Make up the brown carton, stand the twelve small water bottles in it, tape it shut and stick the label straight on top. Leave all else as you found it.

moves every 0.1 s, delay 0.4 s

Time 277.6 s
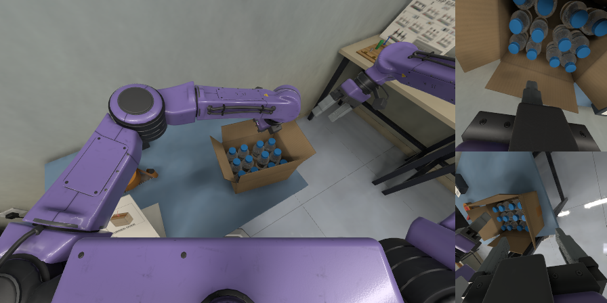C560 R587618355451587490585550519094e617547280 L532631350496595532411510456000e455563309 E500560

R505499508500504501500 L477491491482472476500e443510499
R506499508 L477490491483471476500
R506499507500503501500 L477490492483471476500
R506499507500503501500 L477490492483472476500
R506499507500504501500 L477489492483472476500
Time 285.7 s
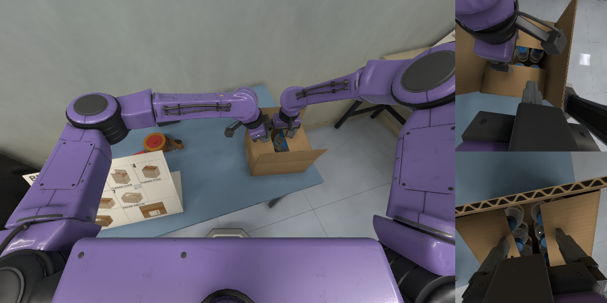C560 R557656359501600500600499509094e580542303 L538633338547588504508500400000e433571311 E500560

L507531472
L502537496
R498503500 L500531513
L498519523e500515501
L498508526e500514501
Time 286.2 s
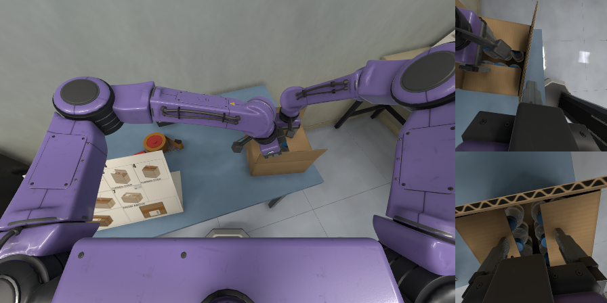C560 R557656359501600500600499509094e580543304 L542627319544590504508500400000e435562311 E500560

Re503504501 L497504528
L497503529
L497507530
L497511532
L497517531
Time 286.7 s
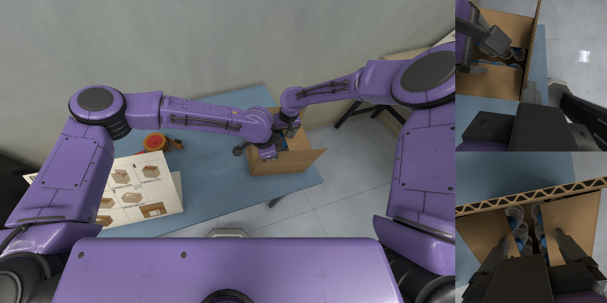C560 R557657359501600500600499509094e580543304 L543637323543590503508500400000e437567311 E500560

R500499500 L497523530501500500500
R504482501 L497530526
R509460502 L498535521
R512441506499501501500 L498539514
R512430511498501500462 L499540506e508523498
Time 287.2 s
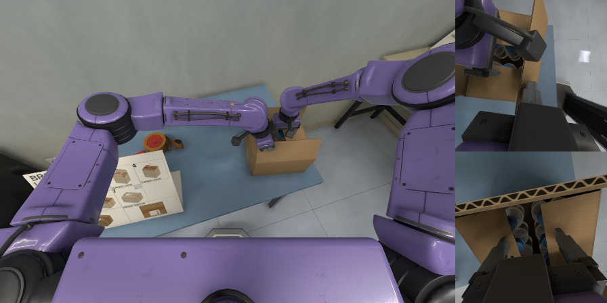C560 R557656359501600501600499509094e581543304 L542639335544590503508499400000e439572312 E500560

R509427516 L500531501e506519498
R507428521497500500500
R505433527497500500500 L500511498
R505441533
R506459544497500500500e485519517
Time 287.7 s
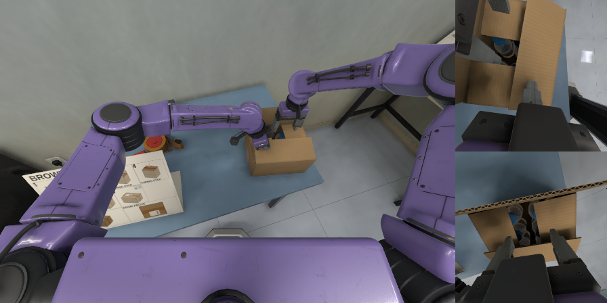C560 R560640360500600500600500508059e584536299 L541650340544590504508500400000e441578311 E500560

R507481555497500500500e477541530
R507508558497500500500 L500503498
R507532554
R505552536498500500500
R504560517
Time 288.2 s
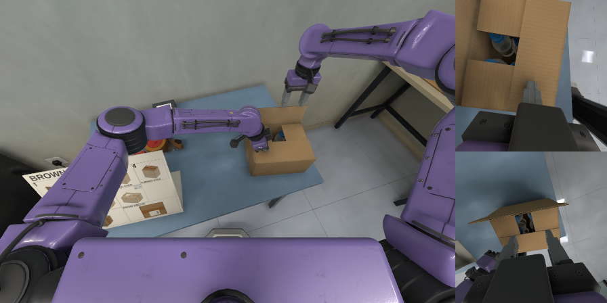C560 R562618372501600497600500508056e583532297 L541653340544590504508501400000e441581311 E500560

R502550504
hold
hold
hold
hold
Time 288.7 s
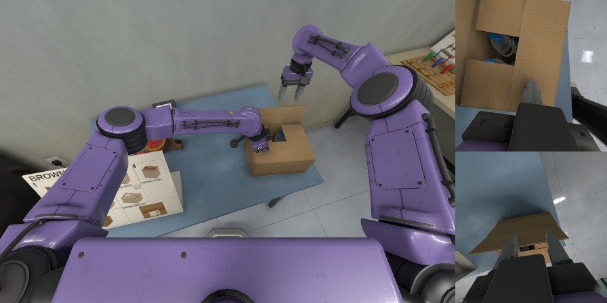C560 R564631386500600493600500508056e573555309 L541653340544590504508500400000e441581310 E500560

hold
R501502494
R502502488501499500500
R502501481
R503499477
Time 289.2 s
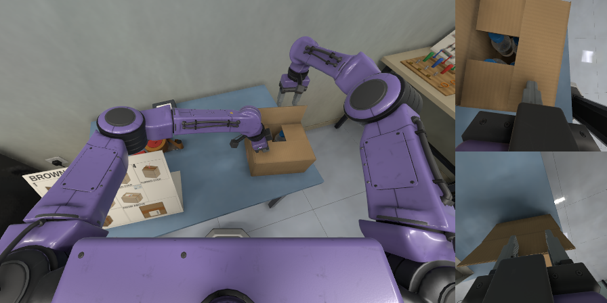C560 R564636387501600493600500508056e573559310 L541653340544590504508500400000e441581311 E500560

R503498474
R503499472
R502502470e518476487
R503506468
R502511467
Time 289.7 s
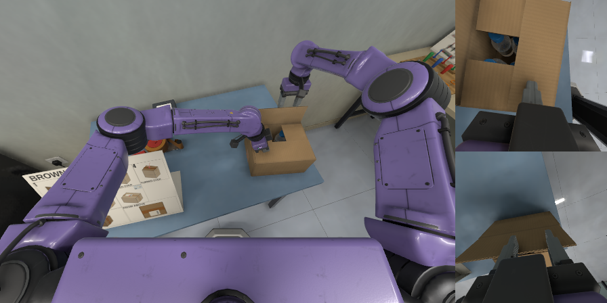C560 R565636382501600495600500508056e576552308 L541653340544590504508500400000e441581311 E500560

R503516467
R502522468
R503527470
R503532475
R502535479
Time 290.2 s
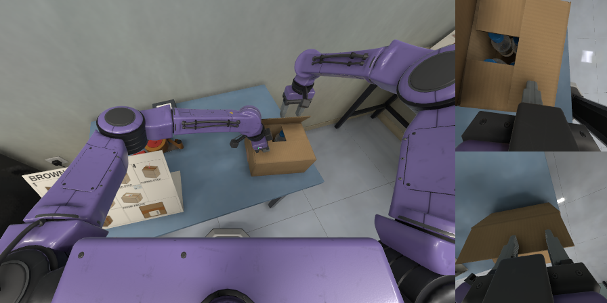C560 R566637371501600495600500508056e583543303 L541653340544590504508500400000e441581310 E500560

R502538485
R501535491 L500500499
R501514495 L500487499
R501487498499500500500e504493496 L500472499
R500464499e506481489 L500458499
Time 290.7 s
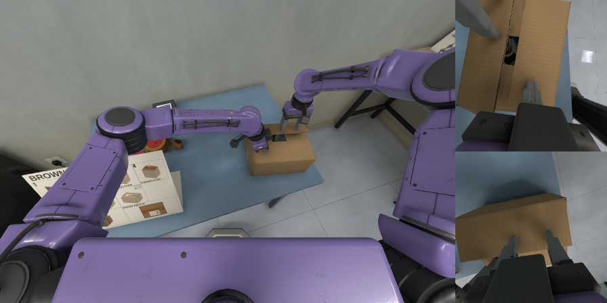C560 R566647362501600495600500508056e586541301 L541653340544590504508500400000e441581311 E500560

R500451499e507475485 L500450499
R500446499e506473483 L500447499
R499447499499499500500 L497448499499499500500
R495460499498495499500 L478456496496492500500e476474499
R489476497496490497500 L456465493493485501500e456472495
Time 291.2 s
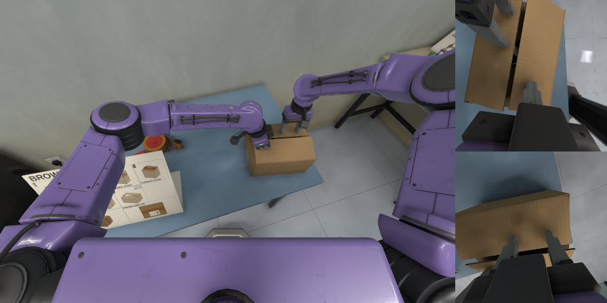C560 R567646360500600494600500508056e587539300 L541644340543590504508500400000e440575311 E500560

R485489497494485496500 L437474490491478502500e442474491
R481496497493483496500 L427478489490475502500e434474485
R480499496493482496500 L423480488489474502500e434476480
R481500496493482496500 L423480487488473502500e433477474
R483500495493482496500 L424480486488473502500e435480469
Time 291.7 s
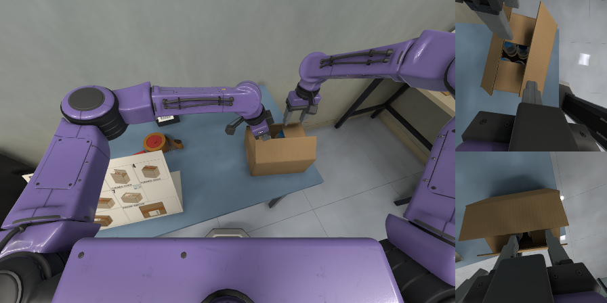C560 R564632360503600492599499516056e585533296 L532628338542590504519496402000e429565310 E500560

R483500496493482496500 L423481486488473502500e437482464
R482500495493482496500 L423481486488473502500e440486460
R481500496494482496500 L422481486488473502500e444488456
R481500496494482496500 L422481486487473502500e446492452
R482500496494482496500 L422481486487473502500e450496449
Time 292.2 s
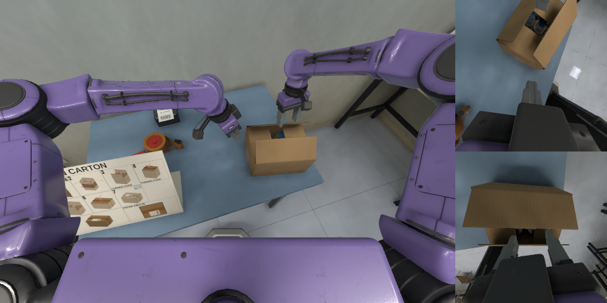C560 R558631358511598484592496538056e580535300 L504621334539592506551484415000e405557301 E500560

R482499496493482496500 L423481486487473502500e453501446
R482499496493482495500 L423481486488473503500e457506445
R482500496493482495500 L423481486488473503500
R482500497493482495500 L423481486488473503500
R483500497493482496500 L423482486488473502500
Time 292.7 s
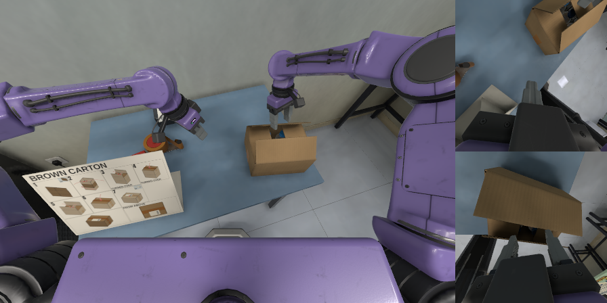C560 R552631357519596480582495557056e575537302 L479614330536593505574475437000e389554287 E500560

R483500497493482496500 L423481486488473502500
R482500497494482496500 L423481486488473502500
R483499498494483496500 L427482487488474502500
R487500498495487497500 L445487490491480502500
L466493493
